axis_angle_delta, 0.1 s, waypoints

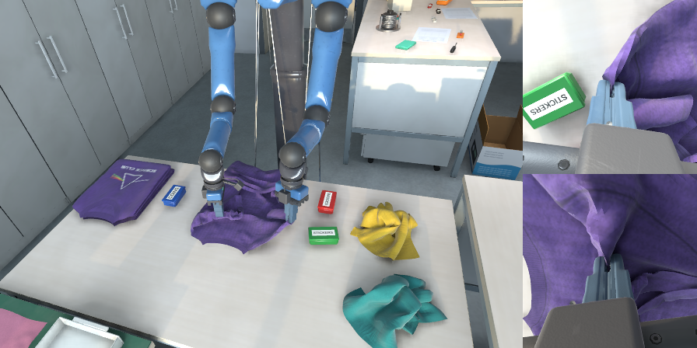R 631 -66 843, 6 0 -100, -95 -30 -6, 3. L 649 205 907, 18 0 -98, -37 -93 -7, 2. Base. Camera 1386 421 1713, -72 -30 -63, -32 94 -8

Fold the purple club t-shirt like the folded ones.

right position: 0.0 -0.3 1.0; rotation: 0.10 -0.49 0.86 0.7; gripper: 0.1
left position: 0.0 0.0 0.0; rotation: 0.28 0.04 -0.96 1.9; gripper: 0.0
base: 0.0 0.0 0.0
